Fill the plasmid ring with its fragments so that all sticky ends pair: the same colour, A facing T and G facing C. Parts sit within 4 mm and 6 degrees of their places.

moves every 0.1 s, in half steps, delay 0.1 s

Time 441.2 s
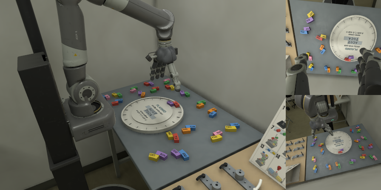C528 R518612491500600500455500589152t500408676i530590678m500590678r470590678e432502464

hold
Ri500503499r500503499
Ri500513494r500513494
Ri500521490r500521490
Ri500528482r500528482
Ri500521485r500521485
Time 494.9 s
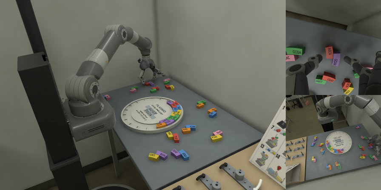C528 R496671629502600501583498556066t500454676i530624657m500543678r470624657e458563545

R500510500t500505500
Rt500505500m500495500
R500500500t500505500m500496500
Rt500505500m500496500
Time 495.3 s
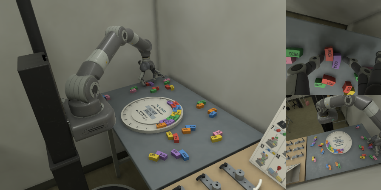C528 R496674629502600501583498556056t500459676i530624657m500538678r470624657e458564546

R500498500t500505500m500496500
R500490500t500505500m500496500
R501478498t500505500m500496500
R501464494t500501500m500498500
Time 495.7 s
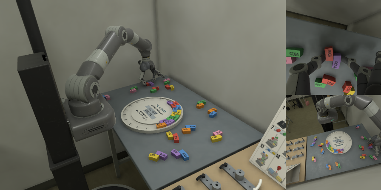C528 R496673629502600501583498556047t500464676i530624657m500534678r470624657e458564545

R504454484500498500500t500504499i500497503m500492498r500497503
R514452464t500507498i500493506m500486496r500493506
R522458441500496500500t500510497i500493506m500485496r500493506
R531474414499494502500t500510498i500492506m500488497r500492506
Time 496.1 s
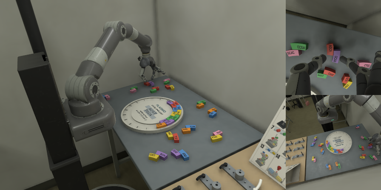C528 R497664625502600502582497557037t500467675i530622659m500528676r470622659e458555542

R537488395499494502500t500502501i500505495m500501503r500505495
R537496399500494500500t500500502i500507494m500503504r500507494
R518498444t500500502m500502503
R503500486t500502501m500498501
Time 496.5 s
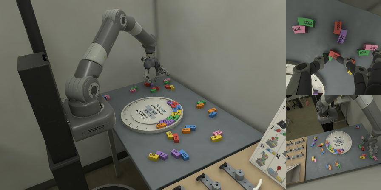C528 R505660605502600503579497561025t500473675i530621660m500521677r470621660e461540530

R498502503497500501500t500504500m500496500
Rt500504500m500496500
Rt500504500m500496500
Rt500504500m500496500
